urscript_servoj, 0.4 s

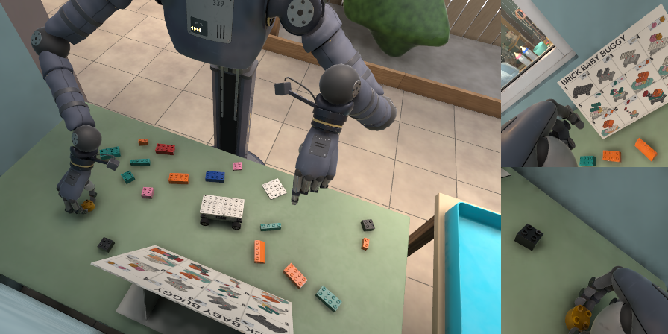R joints 36 48 -72 96 13 -57 78, 520 -260 22, 0 -1 -100, 98 -19 0, 26, tips 15 25 125, 24 65 126, 6 66 125, -10 40 65, -21 39 58. L joints 17 52 4 133 51 -100 31, 444 328 333, 0 0 -100, -100 0 0, 48, tips 15 -4 124, 15 -90 125, 6 -44 74, -10 -40 66, -21 -39 59. Torso joints 757. Base. Camera 831 290 883, -58 -11 -81, -29 96 8
servoj([0.6227, 0.8423, -1.2498, 1.6765, 0.2307, -0.9916, 1.3538]) # right
rq_move(185) # right
set_thumb([0.015, 0.025, 0.125]) # right
set_index([0.024, 0.065, 0.126]) # right
set_middle([0.006, 0.066, 0.125]) # right
set_ring([-0.010, 0.040, 0.065]) # right
set_little([-0.021, 0.039, 0.058]) # right
servoj([0.2926, 0.9096, 0.0760, 2.3127, 0.8916, -1.7463, 0.5329]) # left
rq_move(127) # left
set_thumb([0.015, -0.004, 0.124]) # left
set_index([0.015, -0.090, 0.125]) # left
set_middle([0.006, -0.044, 0.074]) # left
set_ring([-0.010, -0.040, 0.066]) # left
set_little([-0.021, -0.039, 0.059]) # left
set_torso([0.757])
set_base([0.000, 0.000, 0.0000])

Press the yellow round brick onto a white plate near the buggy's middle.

servoj([0.6739, 0.8634, -1.2586, 1.7982, 0.2733, -1.0970, 1.3445]) # right
rq_move(225) # right
set_thumb([0.016, 0.033, 0.123]) # right
set_index([0.023, 0.060, 0.124]) # right
set_middle([0.006, 0.063, 0.124]) # right
set_ring([-0.010, 0.040, 0.060]) # right
set_little([-0.020, 0.039, 0.055]) # right
servoj([0.2892, 0.9094, 0.0780, 2.3113, 0.8911, -1.7437, 0.5310]) # left
set_ring([-0.010, -0.041, 0.065]) # left
